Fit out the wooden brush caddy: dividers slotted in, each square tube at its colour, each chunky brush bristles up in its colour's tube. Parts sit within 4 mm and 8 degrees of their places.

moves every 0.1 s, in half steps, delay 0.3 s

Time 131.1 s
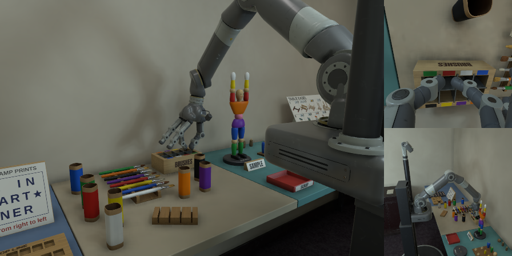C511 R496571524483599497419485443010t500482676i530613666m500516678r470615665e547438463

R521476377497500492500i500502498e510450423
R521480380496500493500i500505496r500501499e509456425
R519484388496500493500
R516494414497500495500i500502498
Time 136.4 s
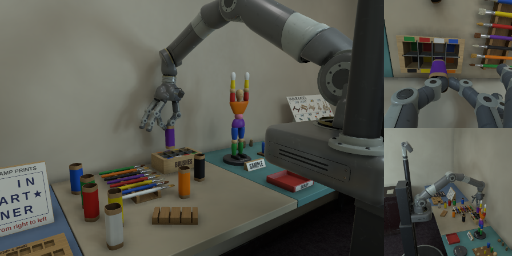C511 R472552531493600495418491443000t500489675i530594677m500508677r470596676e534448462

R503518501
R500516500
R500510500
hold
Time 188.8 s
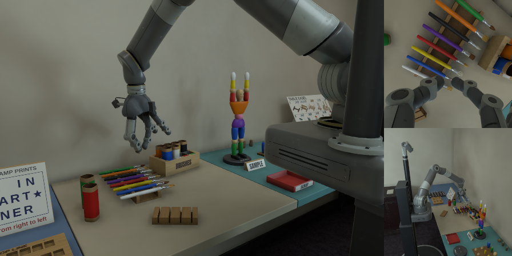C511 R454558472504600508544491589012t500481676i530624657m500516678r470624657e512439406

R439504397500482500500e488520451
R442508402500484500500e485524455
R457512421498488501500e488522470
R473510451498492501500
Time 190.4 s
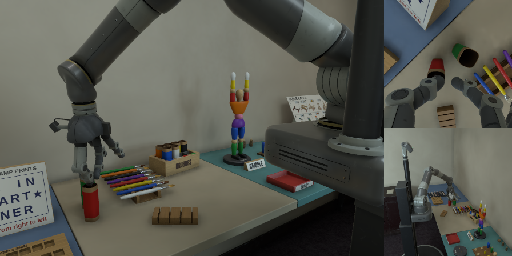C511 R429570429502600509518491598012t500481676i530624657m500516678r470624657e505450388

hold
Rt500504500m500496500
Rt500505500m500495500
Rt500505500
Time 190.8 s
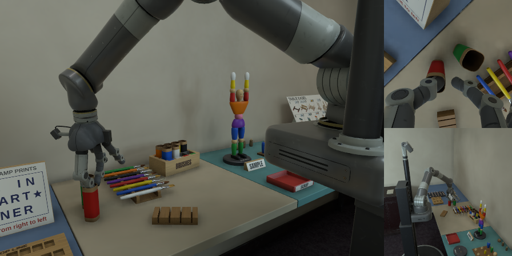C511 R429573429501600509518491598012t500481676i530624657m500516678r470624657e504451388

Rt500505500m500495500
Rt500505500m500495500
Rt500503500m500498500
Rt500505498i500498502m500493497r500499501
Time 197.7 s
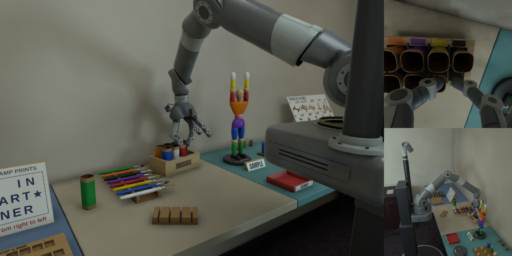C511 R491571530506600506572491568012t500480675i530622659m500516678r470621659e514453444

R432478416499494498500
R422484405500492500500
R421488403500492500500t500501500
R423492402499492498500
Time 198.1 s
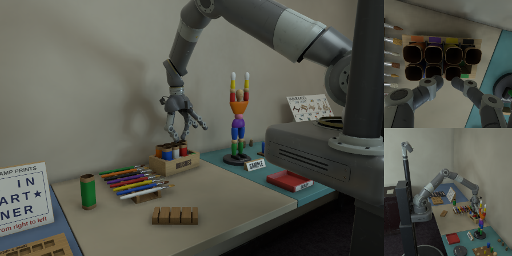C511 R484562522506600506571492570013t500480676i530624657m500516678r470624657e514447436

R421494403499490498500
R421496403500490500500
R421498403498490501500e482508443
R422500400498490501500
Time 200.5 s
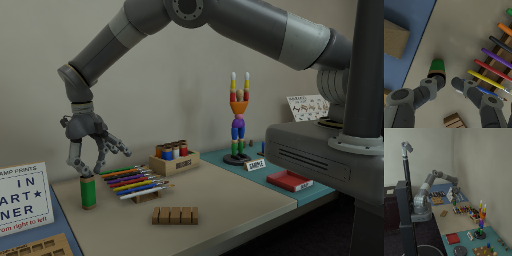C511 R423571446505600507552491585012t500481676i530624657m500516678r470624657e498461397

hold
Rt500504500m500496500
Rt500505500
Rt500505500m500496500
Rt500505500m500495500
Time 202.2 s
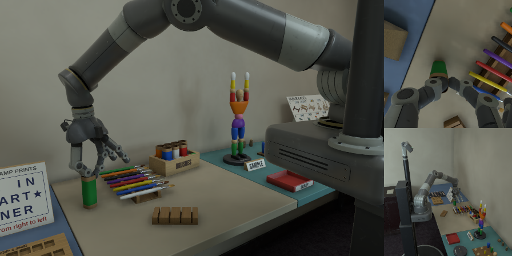C511 R423573446504600507552492585000t500490675i530613666m500509677r470614665e498462397

R556448569500506500500i500492504r500492505
R572448587500506500500e529450527
R580452596500506500500i500496502
R580456596499508498500i500496502
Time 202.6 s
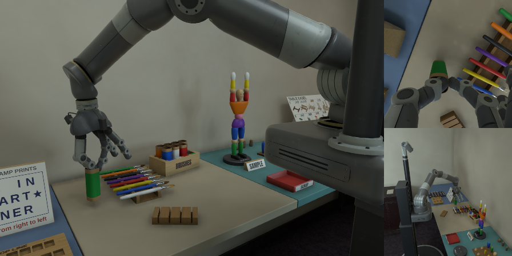C511 R426566450504600507553491585000t500490675i530603673m500509677r470605672e500456398

R583458599499510498500
R583462599501510497500
R583464599502510499500
R583466599500510500500
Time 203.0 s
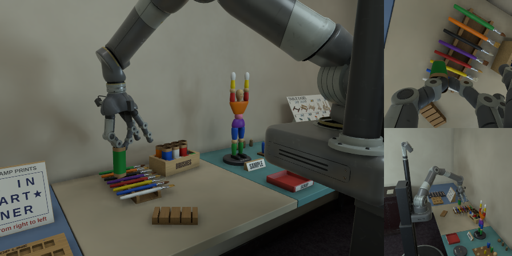C511 R443556470504600507557492582000t500490675i530597676m500509677r470599675e507445406

R584466601499508498500
R586470601501508497500
R584472601502510499500
R584474601500510500500e518502555
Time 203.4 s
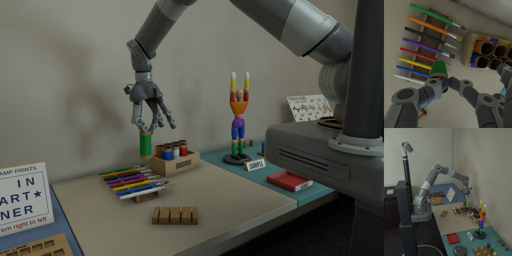C511 R461547493505600507563492577000t500490675i530595677m500509677r470599675e513439416

R584480601500508500500
R583488599500506500500
R577496591502506499500
R558510568502504499500
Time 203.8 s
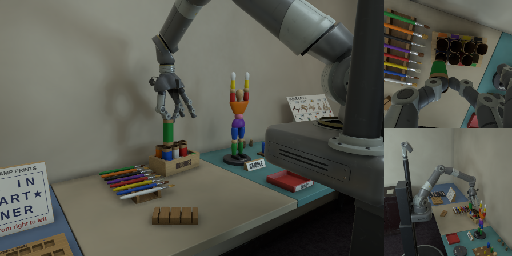C511 R480541515506600506569492572000t500490675i530595677m500509677r470599675e519438429

R534520542500502500500
R515516519
hold
hold
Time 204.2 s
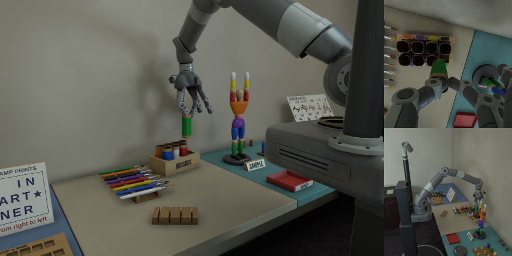C511 R497540535506600506571492569000t500490675i530595677m500509677r470599675e523441442

hold
R497518499503500501500
R496536500
R496544498502500499500
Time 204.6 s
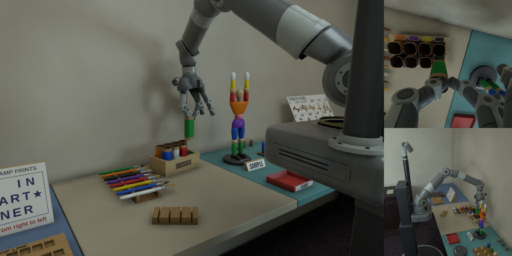C511 R498542537506600506572492569000t500490675i530595677m500509677r470599675e523442444

R500546500
R500544500
R500538500
R502532499
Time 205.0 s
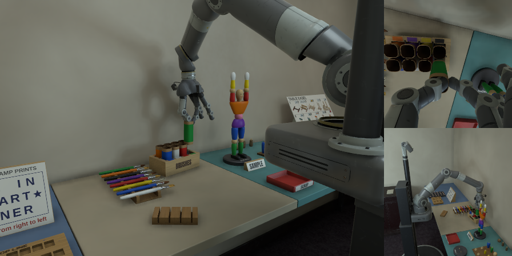C511 R498549537506600507572491569000t500490675i530595677m500509677r470599675e521445444

R502524499
R500514500
hold
hold
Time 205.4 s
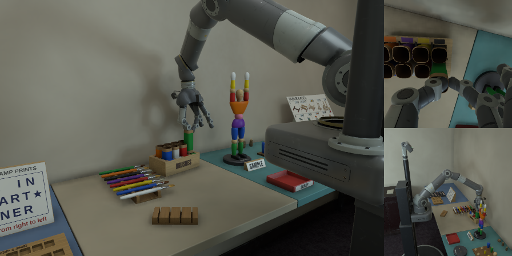C511 R498558537507600507572490569000t500490675i530595677m500509677r470599675e519448446

hold
R500522500
R500546500
R500556500
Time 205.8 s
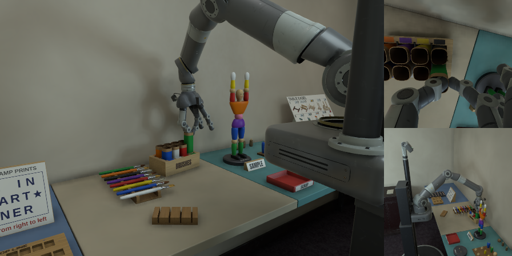C511 R498560537507600507572490569000t500490675i530595677m500509677r470599675e519449447

R500548500
R502528499
hold
R500500500
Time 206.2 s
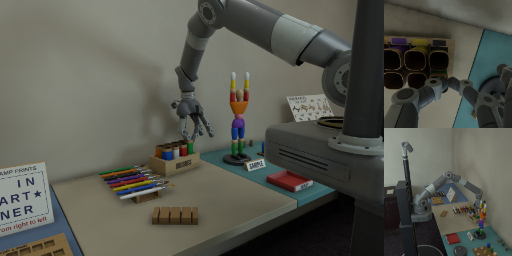C511 R498569537507600507572490569000t500490675i530595677m500509677r470599675e518453448

hold
hold
hold
Rt500506498m500490496
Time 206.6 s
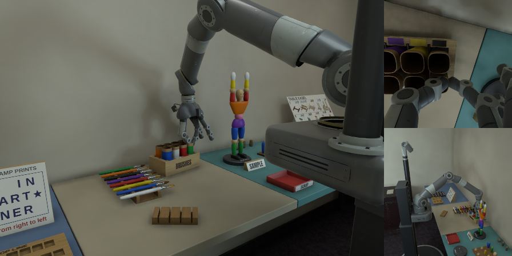C511 R498571537506600507572490569000t500490675i530595677m500509677r470599675e517454449

Rt500501500m500499500
Rt500498500m500501500
Rt500497500m500502500
Rt500496499m500503499
Rt500492500i500509496m500508500r500507496
Rt500491500i500517491r500514491
Rt500491501i500517490r500519487
Rt500492501i500514490r500515490
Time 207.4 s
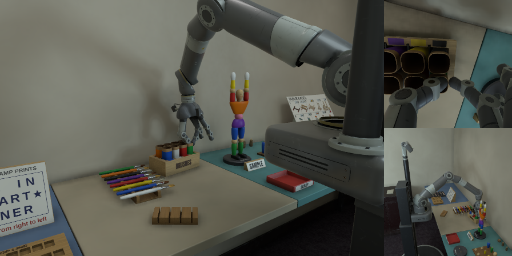C511 R498571537506600507572490569003t500486675i530595677m500512677r470599675e517454449

Rt500492501i500512491r500512491
R498492497i500511491r500507494
R498472497t500493502i500508493
R493462485499496498500r500502498e499480477
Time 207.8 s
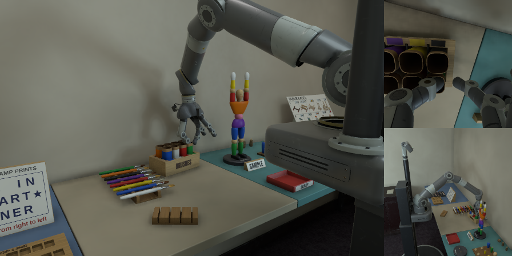C511 R498571538506600507572490569015t500480675i530612667m500519678r470617663e517454449

R488462463501486497500t500499501r500505496
R477478431501472494500t500504500
R467492400502458492500i500501500r500502498
R461506380502446489500
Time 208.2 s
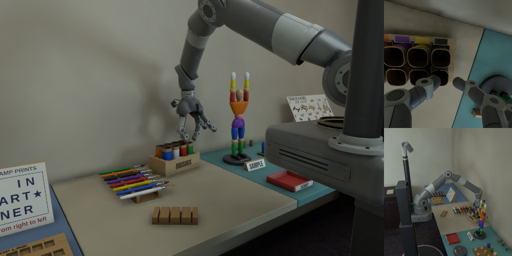C511 R497565535507600507570490571022t500474676i530624657m500519678r470621660e517452447

R461514376504438488500t500502500
R465520378506434487500
R464522381509434487500
R464524381510436489500
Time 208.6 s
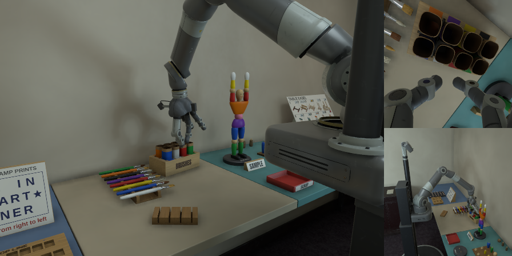C511 R491564516509599511546486588018t500478676i530626656m500519678r470625657e517441432

R464526381509436492500
R466530380510438494500
R465532382511444495500
R470532398507456496500
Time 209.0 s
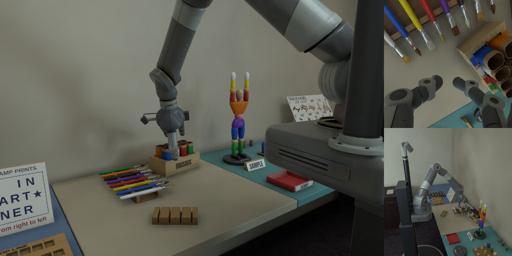C511 R483569489509597523495477597017t500479676i530625657m500519678r470624657e517435413

R479530426503470498500
R487522458502484499500
R496508483
hold
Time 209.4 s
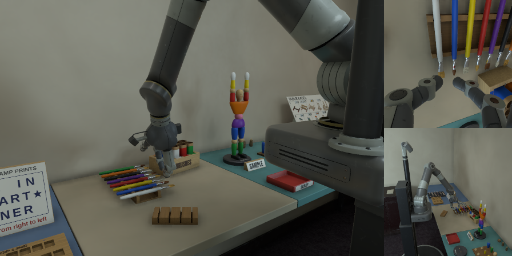C511 R475576462501594533452471583017t500479676i530625657m500519678r470624657e517433396

hold
hold
R500516507
R500534514
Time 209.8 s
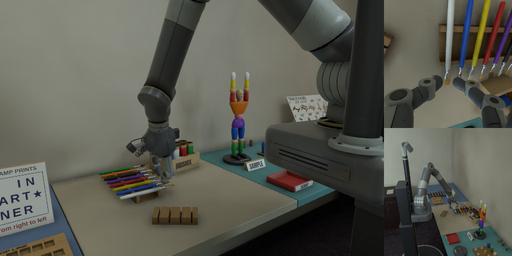C511 R474578458499594534448471581017t500479676i530625657m500519678r470624657e516434392

R500544519
R500544519501498502500
R502536515
R501528509
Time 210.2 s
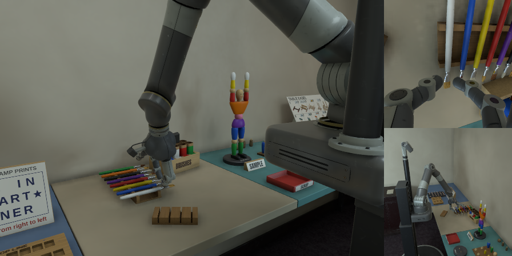C511 R474583460500594533449471581017t500479676i530625657m500519678r470624657e514437394

R500514504
R501504502
hold
hold
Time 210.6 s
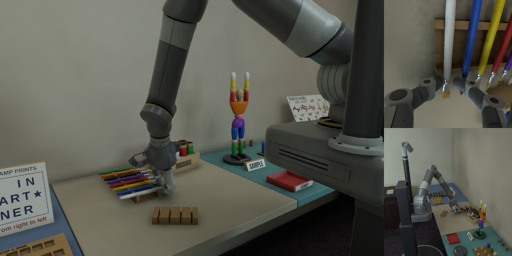C511 R474591463499594534448471580017t500479676i530625657m500519678r470624657e509443398

Rt500505500m500496500
hold
Rt500506500m500496500
Rt500501500m500496500
Rt500502499m500499499
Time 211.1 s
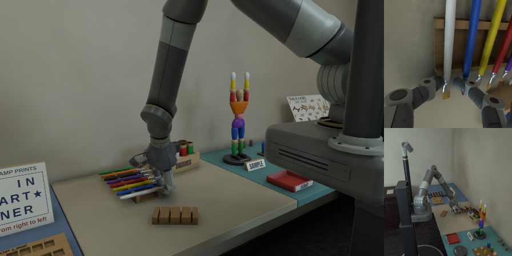C511 R474591463499594534448470580015t500479676i530625657m500518678r470624657e509443398

Ri500498501m500498499r500497502
Ri500497502r500496504
Ri500498502r500495504
R500496500i500501499
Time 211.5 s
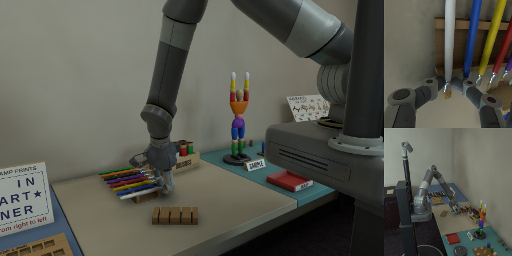C511 R474591463499594534448470580010t500482676i530625657m500515678r470624657e509443398

R500484500496500500500r500499501
R497468499491498501500
R494454499487498501500i500498501
R491444496484498501500
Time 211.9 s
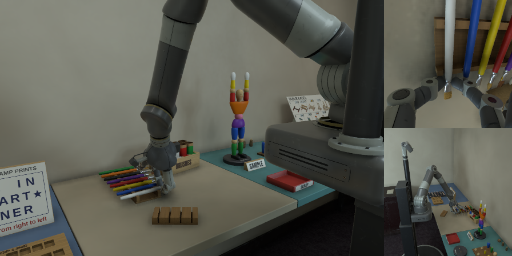C511 R474591463499594534448470580010t500483676i530620661m500516678r470617664e509443398

R486438493484498501500i500497502
R480438491482498502500
R473440487482498502500
R470446483481498500500
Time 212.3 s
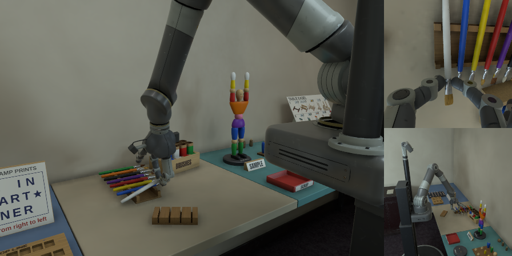C511 R472581462497597525447477582010t500483676i530618662m500516678r470620661e516434406

R472454482484500501500
R477466486487500501500
R487480494
Rm500498499
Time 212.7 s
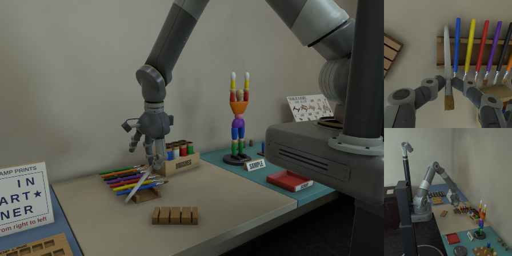C511 R467568459496599513446487583009t500483676i530617663m500516678r470621661e525427412

hold
hold
R488496493506500491500
R475490483511500481500
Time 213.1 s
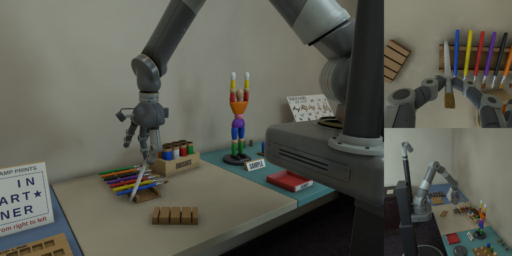C511 R464563457495600507446492584009t500483676i530617663m500515678r470621661e527426414

R461486473516500473500e449538435
R458482472521500470500t500503500i500507494m500499501r500504496
R458472472521500470500t500504500m500497501
R464460478519498474500
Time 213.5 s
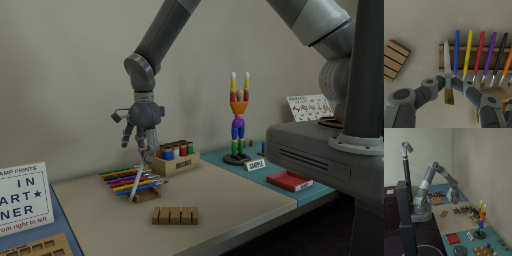C511 R461562456502599511446492584007t500484676i530617663m500514677r470621661e523428409

R485454502513494482500t500504500m500495500
R507452533508490490500t500504500m500495500
R528450570504482495500t500501500i500500501m500498499
R532460572502482496500t500501500i500498502m500497499r500502498
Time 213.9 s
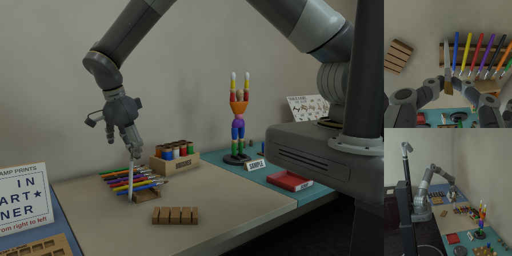C511 R453556450523594525444492582002t500487676i530623658m500512678r470621661e513438397

R518480539502490499500t500502500i500495504r500501499
Rt500502499i500495504
R498502497i500496503
Rr500502498
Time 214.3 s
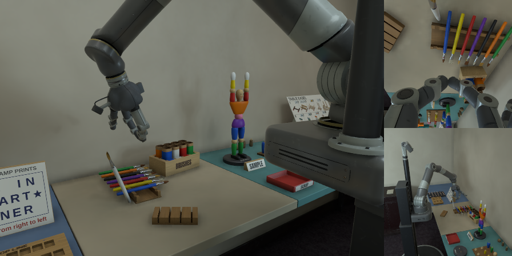C511 R457545462524592531435492575000t500488676i530624657m500510678r470620661e516434400

R501500502i500498502
hold
hold
Rr500504497
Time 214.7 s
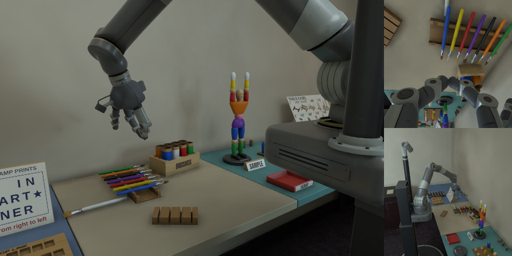C511 R458545463524592532433492574000t500489676i530618662m500509678r470618663e517433400

hold
hold
hold
hold
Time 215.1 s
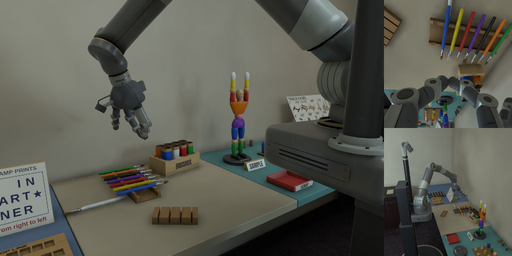C511 R458545463524592532434492574000t500489676i530618663m500509678r470617664e517433400

hold
Rt500494503i500501499m500505502r500501499
Rt500473508i500503498m500526507r500503498
Rt500446508i500505496m500557506r500504496
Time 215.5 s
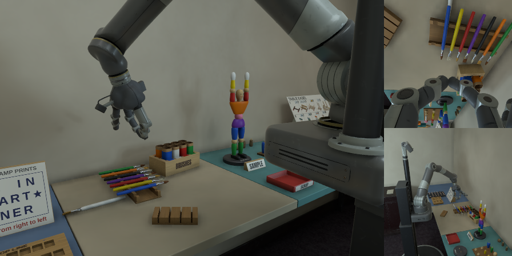C511 R458545463524592532434492574000t500489676i530617663m500509678r470620662e517433400

Rt500433500i500506495m500565500r500505495
Rt500451497m500545496
Rt500467492m500531492r500502498
Rt500481494
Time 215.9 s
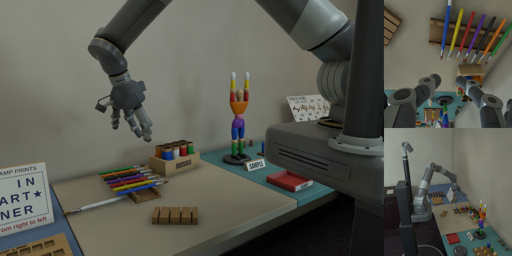C511 R458545463524592532434492574047t500466683i530621660m500536686r470621660e517433400

Rt500487495
Rt500496497m500501499
R495500496498492501500t500508498m500490499
R490502492498482501500t500510499m500488500
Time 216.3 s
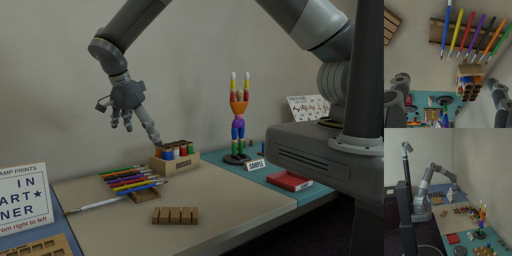C511 R458545463524592532434492574150t500414679i530625657m500587679r470624657e517433400

R484508486497468502500t500510499m500489500
R476518482495454503500t500508499m500489500
R474522481493444504500t500507500m500489500
R476526482493438504500t500506500m500489500
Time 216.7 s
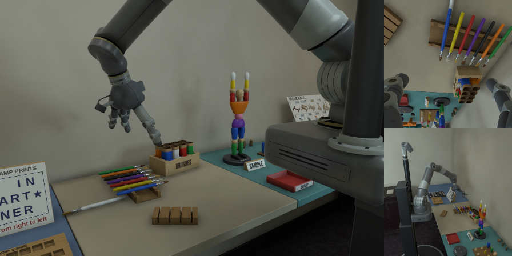C511 R456545463521592533429492570140t500417677i530625657m500580678r470624657e517433400

R479524482491438504500t500507500m500489500
R480522484489438502500t500507500m500489500
R481522489491438501500t500508499m500489499
R481522489491438501500t500508500m500489500
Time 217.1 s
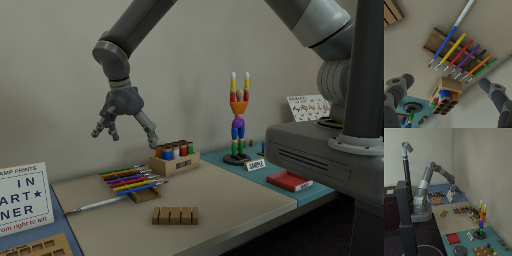C511 R451550459508594534409493541120t500425676i530625657m500569678r470624657e521429402

R481524489490438499500t500508499m500488497
R481522489492438498500t500509499m500488492
R482522490492438498500t500509500m500488487
R484522489491438496500t500510500m500488485
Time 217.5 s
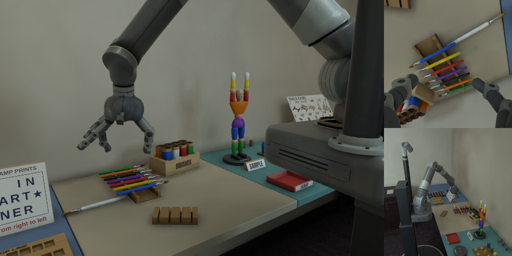C511 R446556455490596526401493488096t500434676i530625657m500553678r470624657e524427410

R482522490492438495500t500510500m500489490
R479522490494438494500t500511494m500489495
R481524489494438494500t500512489m500491499
R479524490494438494500t500512485m500495500
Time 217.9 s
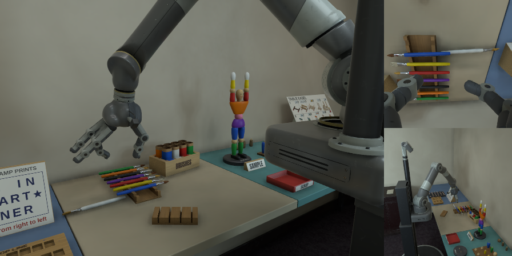C511 R442560452483597516415494448073t500443676i530625657m500538667r470624657e525429422

R479522490496438493500t500513487m500495500
R478524488497438492500t500510492
R478526488497436492500t500507497
R478526488499436491500t500505500e470548519
